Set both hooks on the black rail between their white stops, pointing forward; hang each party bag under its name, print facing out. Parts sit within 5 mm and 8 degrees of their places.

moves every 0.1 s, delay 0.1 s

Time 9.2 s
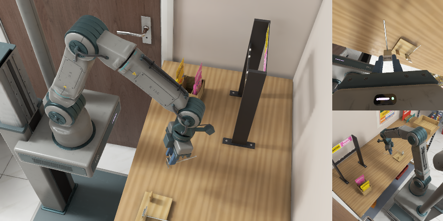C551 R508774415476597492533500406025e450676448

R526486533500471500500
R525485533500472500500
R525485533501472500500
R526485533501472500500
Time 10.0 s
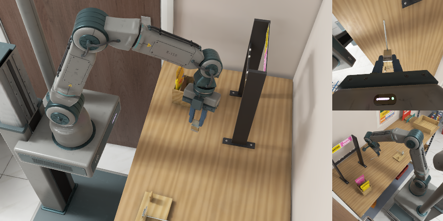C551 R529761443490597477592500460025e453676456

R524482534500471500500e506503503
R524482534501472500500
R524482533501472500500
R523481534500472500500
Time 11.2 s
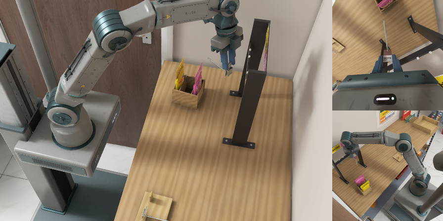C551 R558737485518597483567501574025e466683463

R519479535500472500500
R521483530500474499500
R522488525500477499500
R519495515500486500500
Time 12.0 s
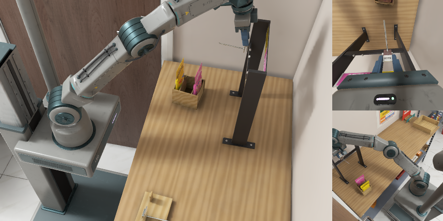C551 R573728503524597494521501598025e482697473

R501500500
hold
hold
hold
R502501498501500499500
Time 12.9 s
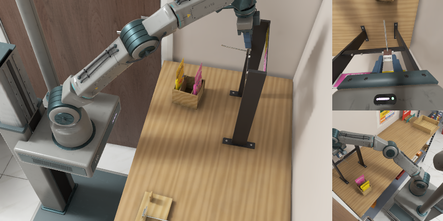C551 R575730502525597495522500598025e483698472

R503506499
R502507499
R501510499
R500512499
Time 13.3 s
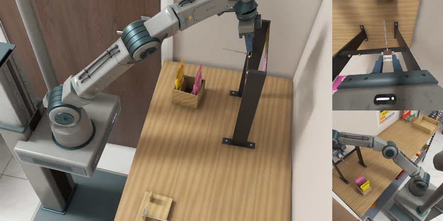C551 R576733502525597494522500598025e484699472

R500511500
R500509500
R500507500
R500504499
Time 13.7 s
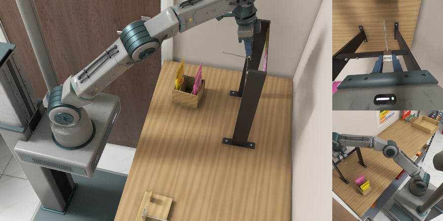C551 R576737502525597494522500598025e483698471

hold
hold
R500502500500500500516
hold
hold
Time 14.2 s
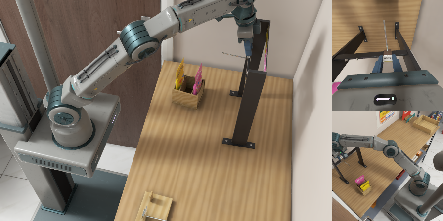C551 R576738502525597494521500598029e483698470

hold
hold
hold
R497490500
R494479500
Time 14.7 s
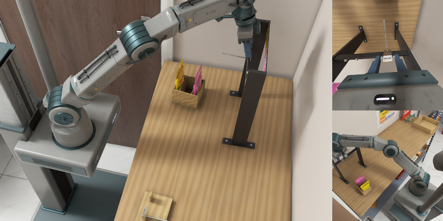C551 R576738502525597494521500598041e483698470

R489470497500502500500
R485471492500505500500e491490495
R482484482500513500500
R480502472500522500500
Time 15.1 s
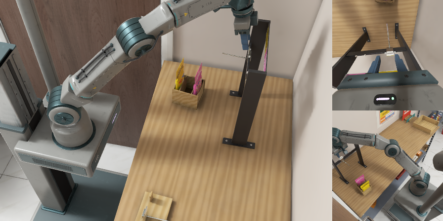C551 R571727500525597493526500596041e481695470

R479516466500527500500
R478522464500528500503
R478524462500528500500
R477524461500528501500
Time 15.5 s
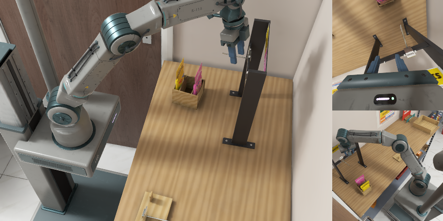C551 R562734486521597484560500580044e471686464

R477523462500528501500
R476522462500528500500
R476521462500528500500
R476520461500528500500
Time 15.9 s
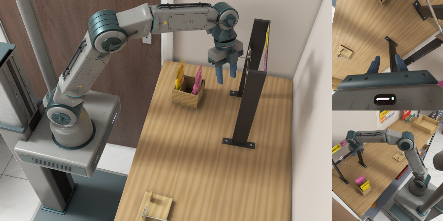C551 R553744470513597478587500549044e462681460

R476520462500528500500
R476520462500528500500
R475519462500528501500
R476519462500527501503
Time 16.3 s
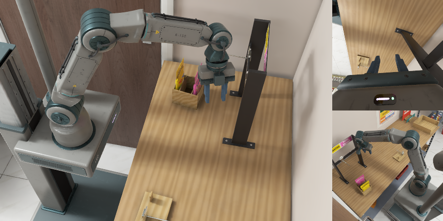C551 R543752454503597475599499511044e456678458

R476518462500527500500
R475517462500528500500
R474516462500528500500
R475516462500528500503
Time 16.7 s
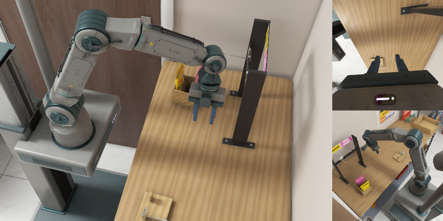C551 R532760438493597476596500471044e454677455

R475515462500527500500e497500488
R475514461500527501500e498501487
R475514461500528501500e499501488
R475513462500528500500e499501489
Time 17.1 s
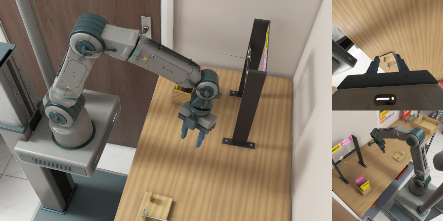C551 R522766422484597481577500436047e452676450

R474513462499528500500
R474512461499528500500
R475512461500527500500
R475511461500527500500
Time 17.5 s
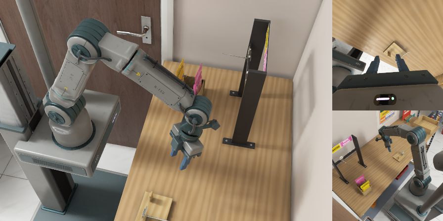C551 R511772407478597489545500411047e452677446

R474510461500527500500
R475509462500528500500
R475509461500528500500
R475509462500527501500
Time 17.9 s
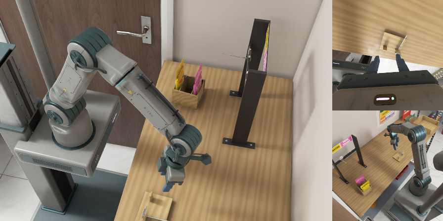C551 R500776391475597499506501400047e453679439

R477511466500524500500
R480515473499521500500
R486515484499513500500
R492513494
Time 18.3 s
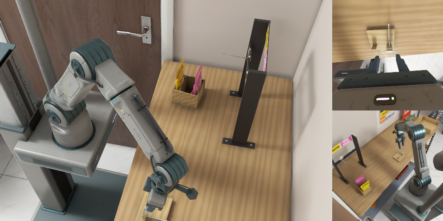C551 R491781378476597507473500404047e455682432

R497509499
R498506500
hold
R500501500
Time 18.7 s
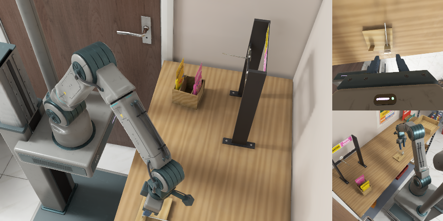C551 R490785377476597507472500404047e456683430

hold
hold
R500500500
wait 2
R498510501e500501495
R495520502500500500497
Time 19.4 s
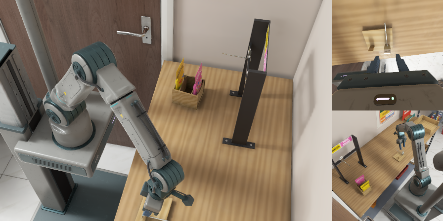C551 R490785377476597507472500404047e456683430

R494525502
R494524502500500500491
R495520502
R496515501
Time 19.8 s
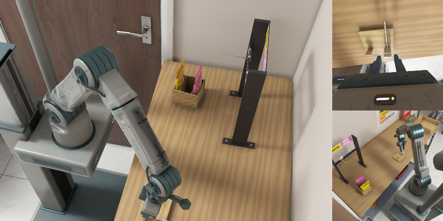C551 R488794378476597507472500404036e458685428

R498508500
hold
hold
R500500500500500500464
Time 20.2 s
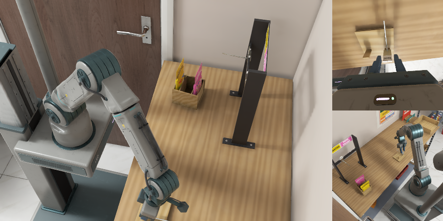C551 R487798378476597507472500404036e459686427

hold
hold
hold
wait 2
R500490500
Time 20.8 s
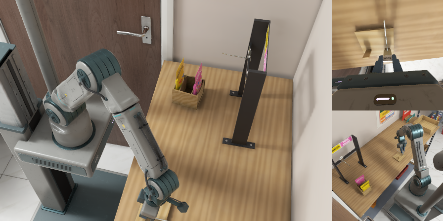C551 R487798378476597507472500404025e459686427

R500479501
R502469502
R504466504500499500500
R509469509500492500500
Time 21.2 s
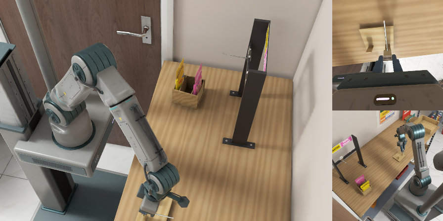C551 R487789379476597507472500404025e456683429

R513476515500483500500
R519482522500476500500
R524486527500473500500
R526487529500472500500
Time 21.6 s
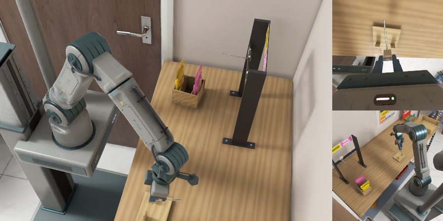C551 R493780385475597500498500400025e452679436

R527488529500472500500
R526488529501472500500
R526488529501472500500
R526487529500472500500
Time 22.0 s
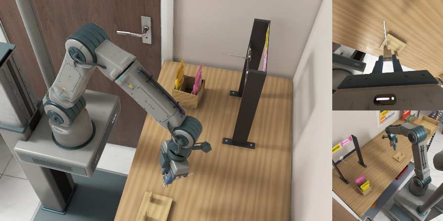C551 R504774397477597491538500407025e451677442

R527486530500472500500
R527486530500472500500
R526485529500472500500
R525485529500472500500
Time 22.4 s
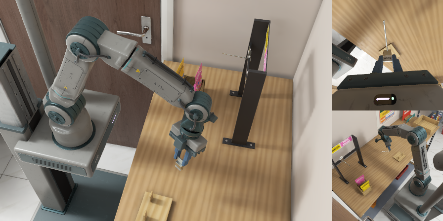C551 R516769410482597482572500430025e451676447

R525484530501471499500e497499505
R524484529501471499500e497499504
R523484529500472500500e499499505
R524483530500472500500
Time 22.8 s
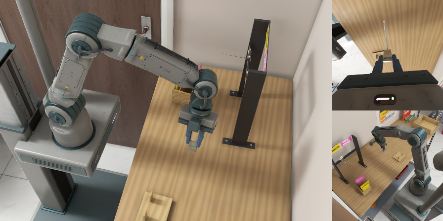C551 R526762422492597477594500465025e450676450

R524482530500472500500
R523481530500472499500
R522481530500472499500
R522481531500472500500
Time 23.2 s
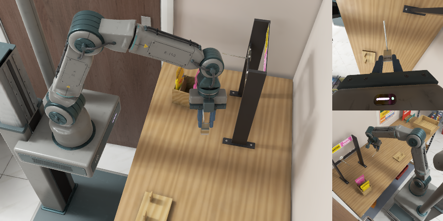C551 R536754434502597475600499505025e450675452

R522480531500472500500
R522480531500471500500
R521479531501471500500
R520478531501472500500
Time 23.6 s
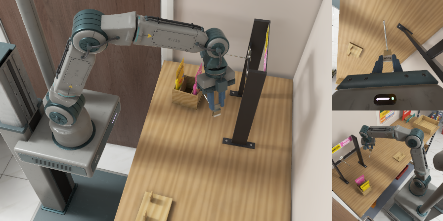C551 R545746447512597477589500545025e452676454

R519477531500472499500
R519477531500472499500
R518477531500472500500
R518476531500472500500
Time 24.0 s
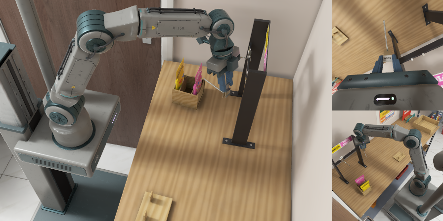C551 R553736460520597484564499577025e454677455

R517476531500472500500
R518480527500473500500
R520486521500477500500
R518495512500486500500
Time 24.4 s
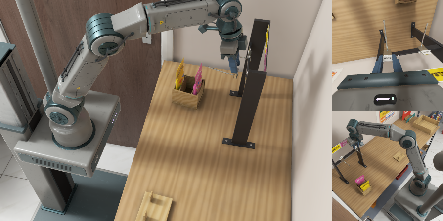C551 R560727472524597493529500596025e461680456

R515501505
R510503501
R506502499
hold
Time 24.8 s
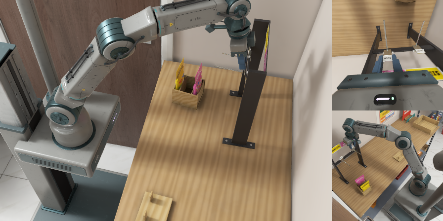C551 R566727474524597495522500598025e468684456

hold
R500500500
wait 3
R503503500
R506506500
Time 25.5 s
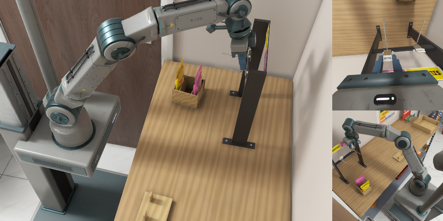C551 R566727474525597495522500598025e468685456

R508509500
R507509499
R505507499
R503506499
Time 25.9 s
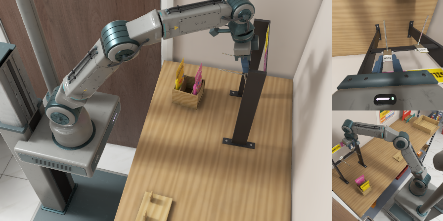C551 R569731474525597495522500598025e471686456

R501507500
R501510500
R500512499
R500512499
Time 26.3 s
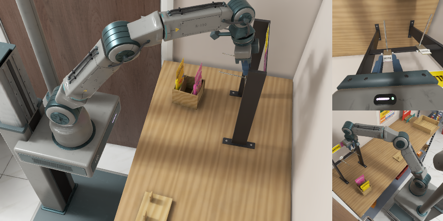C551 R570734474525597495522500598025e471687456

R500509500
R500507500
Re501501496
R500502499
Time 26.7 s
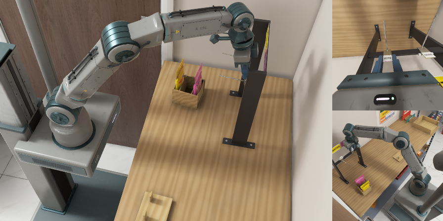C551 R570738474525597495522500598025e471687455

hold
hold
R500502500500500500516
hold
hold
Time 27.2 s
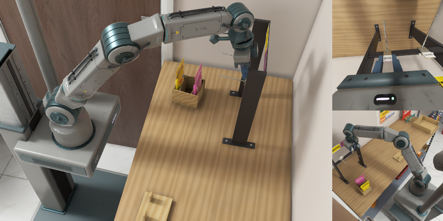C551 R570738474525597495522500598025e471687454

hold
hold
hold
R498490501
R494480501
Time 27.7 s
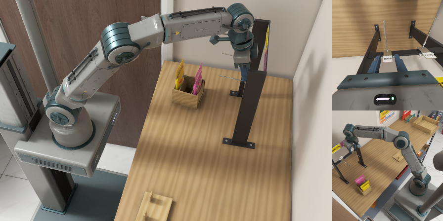C551 R570738474525597495522500598041e471687454

R488471504500498500500
R483470507500496500506
R483480509500487500500
R486493509499478501508
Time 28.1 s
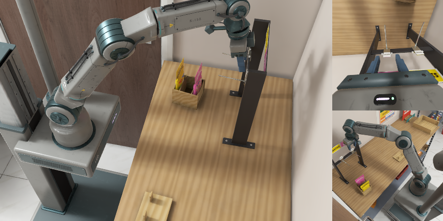C551 R565727476525597496517500598047e468684455

R487503508499473501500
R486507510500473500506
R483509511500473500500
R483511511500472500506
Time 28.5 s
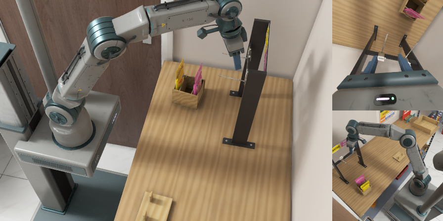C551 R559728480525597504480501598058e462681453

R484513512500472500500
R483512511500472500505
R482511512499472500500
R482512512499473501506
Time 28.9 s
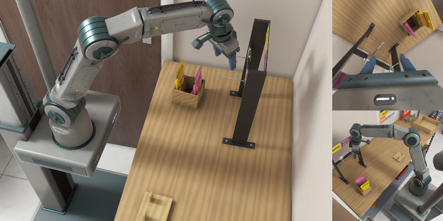C551 R552733485521597513442502582069e457679450

R483513512500473501500e498500491
R483513511500472500506e498501490
R482512510500472500500e499501491
R482512511500472500505
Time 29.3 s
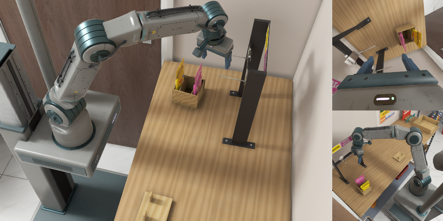C551 R545739490515597519415503553081e455678447

R482512511499473500500
R482513511499473500506
R482512511500472501500
R482512511500472501506
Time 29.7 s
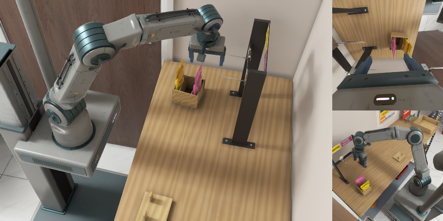C551 R537744495506597522401503515092e455679444

R483512510500473500500
R484512510499473500505
R488511510499472500500
R492511511499472500500
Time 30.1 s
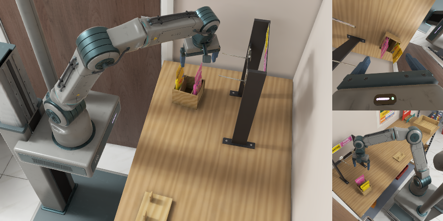C551 R530749499497598521403502475103e457680442

R496510511500472500500
R499509511500473501500
R505508511500473501500
R508507510499472500503
